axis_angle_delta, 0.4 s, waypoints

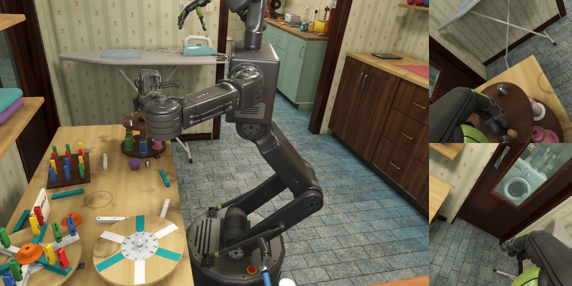R 287 -400 1208, 0 0 -100, 100 0 0, 96, tips 15 -12 123, 21 106 124, 4 106 125, -13 107 122, -28 104 102. L 391 76 926, 0 0 -100, -44 90 0, 30, tips 15 -24 124, 24 -69 125, 6 -69 125, -10 -40 62, -22 -40 57. Base. Camera 106 1141 1437, 2 -87 -49, -100 -6 5

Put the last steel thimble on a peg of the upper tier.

right position: 0.0 0.0 0.0; thumb: 0.0 0.0 0.0
left position: -0.3 2.9 3.0; rotation: 0.00 0.02 -1.00 4.6; gripper: 2.9; thumb: 0.0 0.1 0.0; index: 0.0 0.0 0.0; middle: 0.0 -0.1 0.0; ring: 0.0 0.0 0.3; little: 0.0 0.0 0.1
base: 0.0 0.0 0.0
